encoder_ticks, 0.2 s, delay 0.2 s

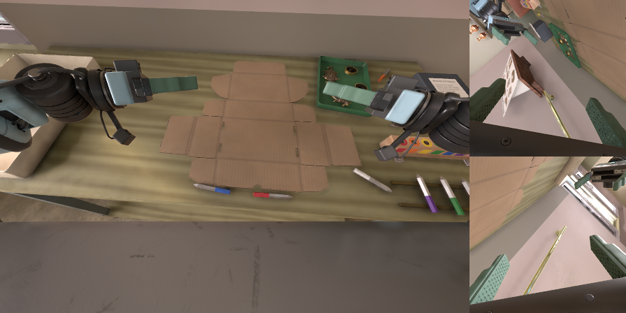R joints 111 82 -88 129 -9 9 -55, 495 -202 170, 55 82 -14, -63 52 58, 110. L joints 121 64 -96 123 -17 12 -41, 499 96 179, 31 -94 -16, 71 34 -62, 110. Torso joints 290. Base. Head 0 62. Camera 213 0 411, 47 0 -88, 0 -100 0
3305,2985,1042,3521,1941,2145,1419,110,3426,2778,954,3452,1849,2184,1577,110,290,0,0,2048,2048,2754

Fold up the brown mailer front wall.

3456,2984,881,3552,1938,2037,1561,110,3513,2763,843,3507,1917,2053,1725,110,290,0,0,2048,2048,2754
